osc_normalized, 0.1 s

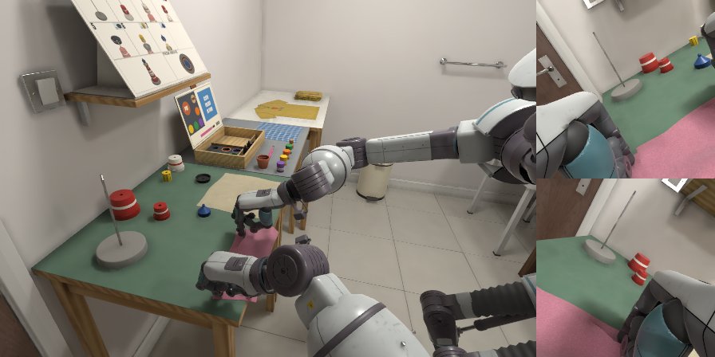R 814 73 817, 28 0 -96, 96 1 28, 0, tips 29 54 100, 25 63 154, 8 55 93. L 801 292 817, 28 -11 -95, -96 6 -28, 0, tips 30 -55 100, 26 -60 154, 8 -54 93. Base. Camera 611 691 1359, 19 -85 -49, -97 -24 3

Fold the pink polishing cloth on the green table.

[-0.058, -0.003, 0.000, 0.000, 0.000, 0.000, 1.00, 0.000, 0.000, 0.000, 0.003, -0.009, -0.003, 0.000, 0.000, 0.000, -0.046, 0.000, 0.000, 0.000, 0.000, 0.000, 1.00, 0.000, 0.000, 0.000, 0.000, 0.000, 0.000, 0.000, 0.000, 0.000, 0.000, 0.000, 0.000]
